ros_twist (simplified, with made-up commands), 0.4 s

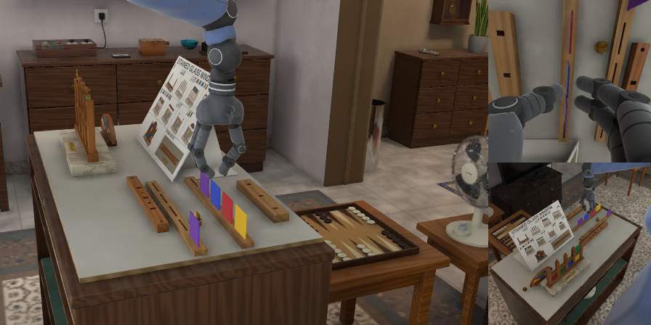R 793 -508 124, -5 1 -100, -100 -2 5, 15, tips 0 -19 176, 15 18 178, -15 18 178. Base. Camera 349 -1748 610, 36 87 -34, 93 -37 4

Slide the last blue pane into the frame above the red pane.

twist: {linear: {x: 0.002, y: -0.002, z: -0.009}, angular: {x: 0.00, y: 0.00, z: 0.00}}
gripper: {position: 0.015}
thumb: {thumb_x: 0.000, thumb_y: 0.000, thumb_z: 0.000}
index: {index_x: 0.000, index_y: 0.000, index_z: 0.000}
middle: {middle_x: 0.000, middle_y: 0.000, middle_z: 0.000}
cmd_vel: {linear: {x: 0.000, y: 0.000}, angular: {z: 0.000}}
